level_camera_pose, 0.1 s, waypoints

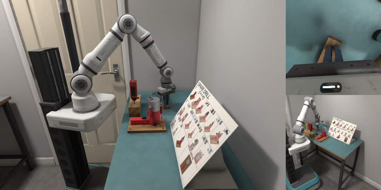R 132 529 1069, 0 100 0, -88 0 -47, 8. Camera 564, -2 39 92, 100 5 0
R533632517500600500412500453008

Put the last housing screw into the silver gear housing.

R530622512500600500412500452000
